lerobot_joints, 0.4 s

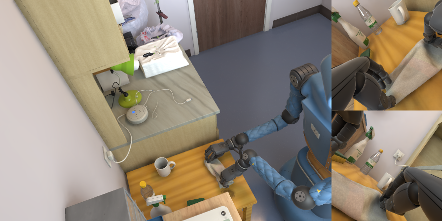R joints 12 6 -1 91 -14 -3 19, 640 -264 528, 70 0 -71, 71 0 70, 0, tips 16 40 124, 24 48 124, 6 50 126, -13 48 121. L joints 72 -6 -89 69 17 -77 87, 590 -108 534, 1 0 -100, -100 -3 -1, 24, tips 17 -26 123, 25 -68 125, 6 -67 125, -14 -67 121. Torso joints 132. Camera 857 520 1914, -5 -67 -74, -94 28 -19
{"right_j1.pos": 12.4, "right_j2.pos": 5.5, "right_j3.pos": -0.9, "right_j4.pos": 90.8, "right_j5.pos": -14.0, "right_j6.pos": -3.3, "right_j7.pos": 19.4, "right_grip.pos": 0, "right_thumb_x.pos": 16.1, "right_thumb_y.pos": 40.2, "right_thumb_z.pos": 124.0, "right_index_x.pos": 23.6, "right_index_y.pos": 48.0, "right_index_z.pos": 124.1, "right_middle_x.pos": 5.6, "right_middle_y.pos": 49.9, "right_middle_z.pos": 125.7, "right_ring_x.pos": -12.6, "right_ring_y.pos": 47.8, "right_ring_z.pos": 121.0, "left_j1.pos": 72.4, "left_j2.pos": -6.1, "left_j3.pos": -89.5, "left_j4.pos": 69.2, "left_j5.pos": 16.9, "left_j6.pos": -77.1, "left_j7.pos": 86.8, "left_grip.pos": 25, "left_thumb_x.pos": 16.6, "left_thumb_y.pos": -26.3, "left_thumb_z.pos": 123.3, "left_index_x.pos": 25.4, "left_index_y.pos": -67.7, "left_index_z.pos": 124.5, "left_middle_x.pos": 5.6, "left_middle_y.pos": -66.8, "left_middle_z.pos": 124.6, "left_ring_x.pos": -14.4, "left_ring_y.pos": -66.9, "left_ring_z.pos": 121.0, "t1.pos": 132.3}

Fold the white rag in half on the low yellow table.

{"right_j1.pos": 12.4, "right_j2.pos": 5.5, "right_j3.pos": -0.9, "right_j4.pos": 90.8, "right_j5.pos": -14.1, "right_j6.pos": -3.3, "right_j7.pos": 19.4, "right_grip.pos": 0, "right_thumb_x.pos": 19.4, "right_thumb_y.pos": 63.8, "right_thumb_z.pos": 114.0, "right_index_x.pos": 22.6, "right_index_y.pos": 36.3, "right_index_z.pos": 118.2, "right_middle_x.pos": 5.6, "right_middle_y.pos": 41.0, "right_middle_z.pos": 121.0, "right_ring_x.pos": -13.1, "right_ring_y.pos": 48.2, "right_ring_z.pos": 121.0, "left_j1.pos": 71.9, "left_j2.pos": -6.1, "left_j3.pos": -89.7, "left_j4.pos": 68.9, "left_j5.pos": 16.5, "left_j6.pos": -76.6, "left_j7.pos": 87.0, "left_grip.pos": 14, "left_thumb_x.pos": 16.7, "left_thumb_y.pos": -30.2, "left_thumb_z.pos": 123.3, "left_index_x.pos": 25.2, "left_index_y.pos": -60.6, "left_index_z.pos": 124.6, "left_middle_x.pos": 5.6, "left_middle_y.pos": -59.0, "left_middle_z.pos": 124.6, "left_ring_x.pos": -14.1, "left_ring_y.pos": -59.1, "left_ring_z.pos": 121.0, "t1.pos": 132.3}
